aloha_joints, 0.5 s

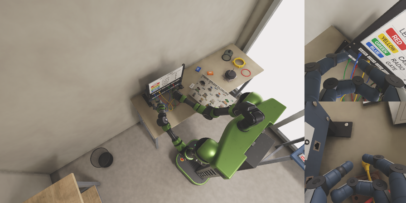R joints -9 21 67 138 48 16, 680 -261 901, 10 -52 -85, -99 0 -12, 0, tips 0 -12 145, 12 21 147, -12 -22 98. L joints -3 5 115 -123 52 -87, 661 95 1151, 81 -21 -55, 14 -83 53, 0, tips 0 13 146, 12 -21 146, -12 22 97. Torso joints 728. Base. Camera 146 537 2552, 35 -27 -89, -68 -73 -5
[-0.051, 0.089, 2.000, -2.152, 0.911, -1.520, 0.00, 0.000, 0.013, 0.146, 0.012, -0.021, 0.146, -0.012, 0.022, 0.097, -0.150, 0.368, 1.166, 2.402, 0.837, 0.282, 0.00, 0.000, -0.012, 0.145, 0.012, 0.021, 0.147, -0.012, -0.022, 0.098, 0.728, 0.000, 0.000, 0.000]

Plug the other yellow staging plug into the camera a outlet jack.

[-0.051, 0.089, 2.000, -2.152, 0.911, -1.520, 0.00, 0.000, 0.013, 0.146, 0.012, -0.022, 0.146, -0.012, 0.022, 0.097, -0.148, 0.495, 1.002, 2.473, 0.961, 0.250, 0.00, 0.000, -0.012, 0.145, 0.012, 0.021, 0.147, -0.012, -0.022, 0.097, 0.728, 0.000, 0.000, 0.000]
